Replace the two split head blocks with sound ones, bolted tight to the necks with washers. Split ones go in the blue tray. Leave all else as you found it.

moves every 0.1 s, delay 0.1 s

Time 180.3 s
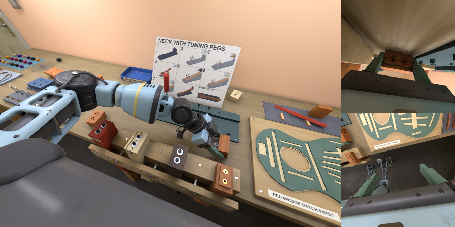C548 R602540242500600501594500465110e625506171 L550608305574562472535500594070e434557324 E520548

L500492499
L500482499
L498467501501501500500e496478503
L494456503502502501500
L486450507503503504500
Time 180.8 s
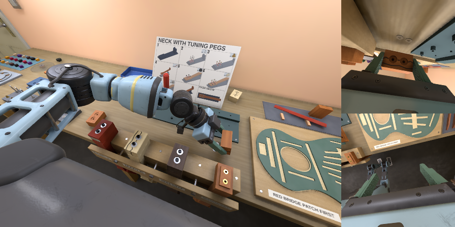C548 R602540242500600501594500465110e624505171 L550597305573562472536499593070e433552324 E520548

L479452511505505506500
L470461516507509507500e483475498
L462471520509511509500e479476496
L457481523510512510500
L456488524511512511500
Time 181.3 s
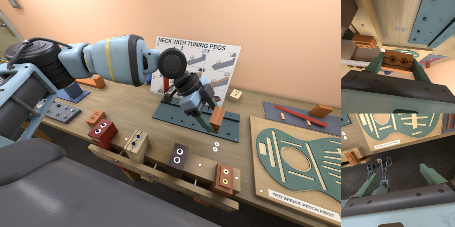C548 R602540242500600501594500465110e624506171 L534576313561574472549493587070e425537324 E520548

L456498525511512512500
L457500525511512511500e484488495
L456502525511512511500e486489495
L455502525511512511500e486492495
L456502526511512511500e486492495
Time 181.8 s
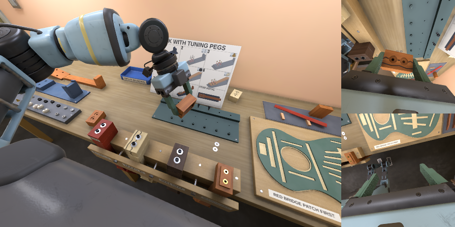C548 R602540242500600501594500465110e624506171 L511574326538590478569488572070e415531321 E520548

L456503526511512511500e485494494
L456501526511512511500e486494494
L456502525511512512500e486496494
L456501526511512512500e485495493
L457501525511512511500e486495493
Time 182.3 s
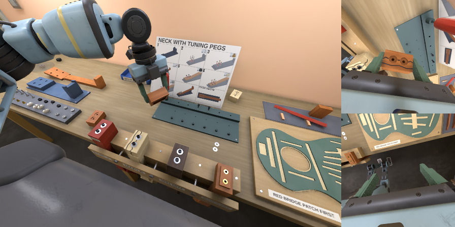C548 R602540242500600501594500465110e624506171 L487575341515599492585491552070e407528318 E520548

L458500525511511511500e485495492
L461500524510510510500
L470500518507508507500
L481501512505505505500
L491501506503503503500
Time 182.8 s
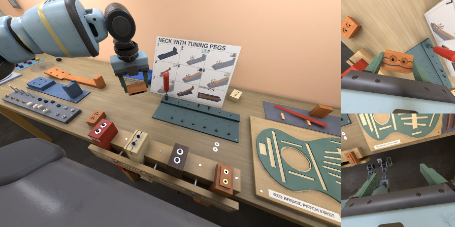C548 R602540242500600501594500465110e625506171 L467575352499600507594499534070e399526314 E520548

hold
hold
hold
B500502500
B500506500
B501513499
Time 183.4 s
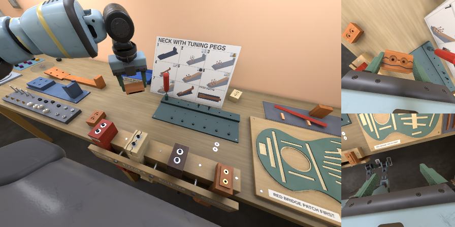C548 R602540242500600501594500465110e624506171 L466575353497600509595500533070e398526314 E520548

B502520499
B502525499
B502529499
B502533498
B503534498
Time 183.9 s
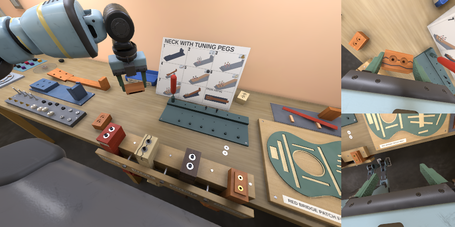C548 R602540242500600501594500465110e624506171 L466575353497600509594500533070e398526313 E520548

B503534498
B503532499
B502529499
B502525499
B502521499
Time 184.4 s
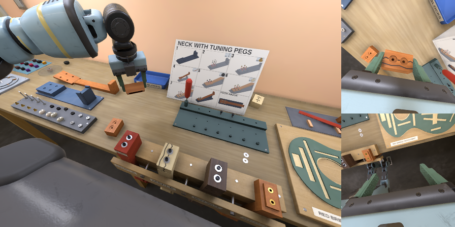C548 R602540242500600501594500465110e625506171 L466575353497600509595500533070e398526313 E520548

B501515499
B500507499
hold
hold
hold
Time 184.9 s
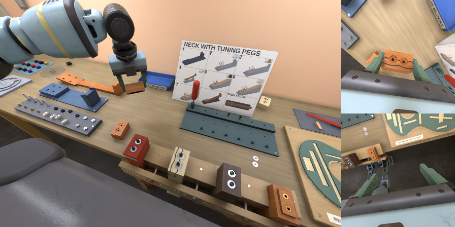C548 R602540242500600501594500465110e625505171 L466575353497600509595500533070e399526313 E520548

hold
hold
hold
hold
L502499507502502500500
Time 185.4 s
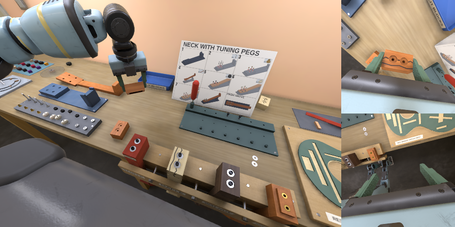C548 R602540242500600501594500465110e624506171 L466575353497600509595500533070e398526314 E520548

L503499516504504500500
L506500528508506500500
L508500539511508500500
L510499545513510500500e515499507
L510499548513511500500e515501507
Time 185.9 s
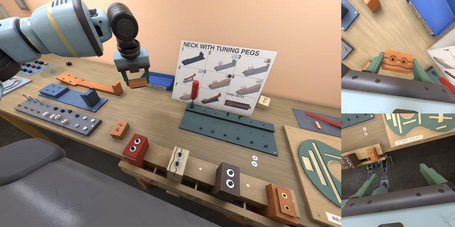C548 R602540242500600501594500465110e624506171 L468575365498598520597497524070e402527316 E520548

L511499549514511500500e515503507
L511500549514511500500e516503507
L510501548514511500500
L510504546514511500500
L511509545515511500500
